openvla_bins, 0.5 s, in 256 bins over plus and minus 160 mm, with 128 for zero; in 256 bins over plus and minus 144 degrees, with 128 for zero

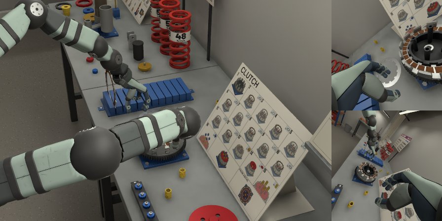R 28 73 1302, -12 67 73, 20 -71 68, 30, tips 13 18 104, 20 60 105, 5 61 105, -8 34 56. L -98 -6 1703, -8 93 36, -83 14 -54, 44, tips 13 -11 104, 20 -68 105, 6 -68 106, -9 -34 55. Base. Camera 1054, -1 -82 -57

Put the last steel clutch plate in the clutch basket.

128 128 128 128 128 128 93 128 128 128 128 128 128 128 128 128 128 128 128 139 125 154 138 139 130 140 128 128 128 128 128 128 128 128 128 128 128 128 128 128 128
